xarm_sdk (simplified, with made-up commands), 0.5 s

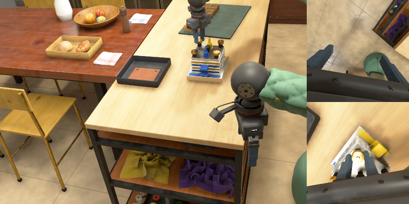R 730 -293 144, 0 0 -100, -84 -54 0, 27. L 692 559 261, 0 0 -100, 0 -100 0, 110. Base. Camera 859 1207 927, 8 -80 -60, -99 0 -13
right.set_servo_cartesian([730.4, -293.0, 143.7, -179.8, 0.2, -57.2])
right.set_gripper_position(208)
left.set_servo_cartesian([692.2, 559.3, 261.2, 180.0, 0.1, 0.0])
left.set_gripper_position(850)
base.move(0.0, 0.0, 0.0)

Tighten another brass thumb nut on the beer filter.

right.set_servo_cartesian([729.8, -293.3, 143.5, -179.9, 0.1, -56.0])
right.set_gripper_position(324)
base.move(0.0, -0.1, 0.0)
